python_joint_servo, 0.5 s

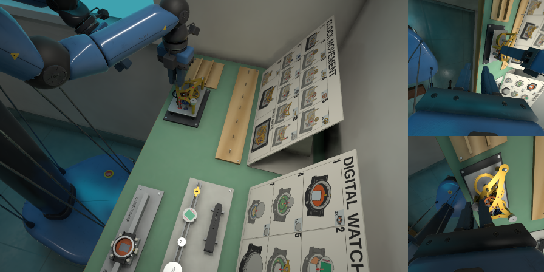R joints -40 23 72 0 -96 158, 460 104 955, 0 0 -100, 89 -46 0, 17. L joints -20 -43 131 0 -50 -95, 297 136 988, 58 -21 -79, 71 -36 61, 27. Torso joints 840. Base. Camera 478 -520 1520, 8 58 -81, 100 -6 5
right.servo_j([-0.702, 0.407, 1.260, -0.004, -1.670, 2.756])
right.gripper.move(0.017)
left.servo_j([-0.352, -0.757, 2.287, -0.004, -0.868, -1.657])
left.gripper.move(0.027)
torso.move(0.840)
base.move(0.000, 0.000, 0.000)

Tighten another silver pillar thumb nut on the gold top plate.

right.servo_j([-0.703, 0.406, 1.260, -0.002, -1.669, 2.915])
right.gripper.move(0.032)
left.servo_j([-0.354, -0.757, 2.287, -0.006, -0.869, -1.655])
